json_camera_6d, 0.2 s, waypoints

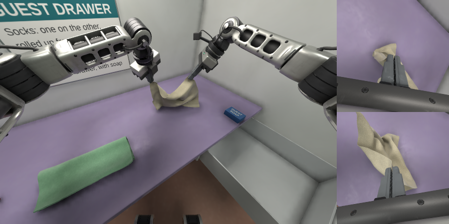R 105 -163 521, -51 51 69, 18 -72 67, 2. L -82 -148 515, 2 33 94, 64 -73 24, 1. Base. Head 0 43. Camera 1247, 0 -73 -68
{"right": {"position": [0.105, -0.163, 0.521], "rotation": [-0.843, -0.463, -0.275, 0.180, -0.724, 0.666], "gripper": 0.002}, "left": {"position": [-0.082, -0.148, 0.515], "rotation": [-0.771, -0.595, 0.227, 0.636, -0.732, 0.244], "gripper": 0.001}, "base": [0.000, 0.000, 0.000], "head": [0.000, 0.750]}

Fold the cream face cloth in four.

{"right": {"position": [0.105, -0.193, 0.493], "rotation": [-0.849, -0.319, -0.422, 0.042, -0.835, 0.548], "gripper": 0.000}, "left": {"position": [-0.102, -0.171, 0.467], "rotation": [-0.923, -0.374, 0.094, 0.385, -0.878, 0.285], "gripper": 0.000}, "base": [0.000, 0.000, -0.001], "head": [-0.001, 0.750]}
